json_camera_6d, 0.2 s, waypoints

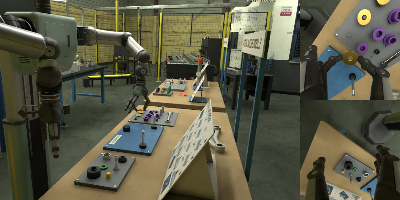R -327 147 811, -4 97 25, -45 -24 86, 126, tips 0 -75 145, 23 74 147, 0 74 147, -23 74 147. L -60 53 1478, -4 97 25, 90 -8 43, 36, tips 0 28 144, 23 -86 142, 0 -25 146, -23 -80 144. Base. Camera 499, 3 -97 -24
{"right": {"position": [-0.327, 0.147, 0.811], "rotation": [-0.892, 0.079, -0.445, -0.451, -0.236, 0.861], "gripper": 0.126, "thumb": [0.000, -0.075, 0.145], "index": [0.023, 0.074, 0.147], "middle": [0.000, 0.074, 0.147], "ring": [-0.023, 0.074, 0.147]}, "left": {"position": [-0.060, 0.053, 1.478], "rotation": [-0.436, -0.241, 0.867, 0.899, -0.079, 0.430], "gripper": 0.036, "thumb": [0.000, 0.028, 0.144], "index": [0.023, -0.086, 0.142], "middle": [0.000, -0.025, 0.146], "ring": [-0.023, -0.080, 0.144]}, "base": [0.000, 0.000, 0.000]}

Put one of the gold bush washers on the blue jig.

{"right": {"position": [-0.327, 0.148, 0.811], "rotation": [-0.893, 0.078, -0.444, -0.449, -0.233, 0.863], "gripper": 0.126, "thumb": [0.000, -0.075, 0.145], "index": [0.023, 0.074, 0.147], "middle": [0.000, 0.074, 0.147], "ring": [-0.023, 0.074, 0.147]}, "left": {"position": [-0.029, 0.045, 1.435], "rotation": [-0.437, -0.239, 0.867, 0.898, -0.073, 0.433], "gripper": 0.021, "thumb": [0.000, 0.020, 0.143], "index": [0.023, -0.085, 0.142], "middle": [0.000, -0.014, 0.143], "ring": [-0.023, -0.078, 0.145]}, "base": [0.000, 0.000, 0.001]}
